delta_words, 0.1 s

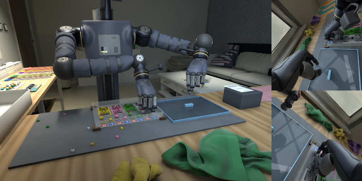R 55 298 648, 0 100 0, 28 0 -96, 10, tips 17 29 106, 18 65 107, 6 43 74, -10 40 66, -21 39 60. L 234 219 681, -1 100 0, 51 0 86, 7, tips 15 -31 125, 15 -63 126, 7 -44 75, -10 -40 66, -21 -39 60. Base. Camera 324, -1 30 95, 100 2 0

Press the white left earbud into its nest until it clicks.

R down 7 tipaway 0 open 1t500500500i500500501m500500500r500500500l500500500 L right 0t500500500i500501500m500500500l499500500 B500500500
